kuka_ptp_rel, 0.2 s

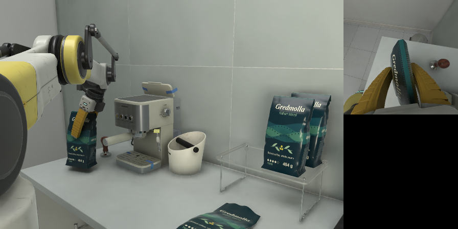R joints -1 80 99 24 81 -70, 882 118 147, 16 41 -90, 93 -37 0, 46. Torso joints 223. Camera -223 -204 438, 98 -4 -19, -4 -100 0

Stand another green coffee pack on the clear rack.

PTP_REL {A1 -0.02, A2 -3.84, A3 -0.84, A4 -0.01, A5 0.02, A6 0.04}
GRIP(42.4)
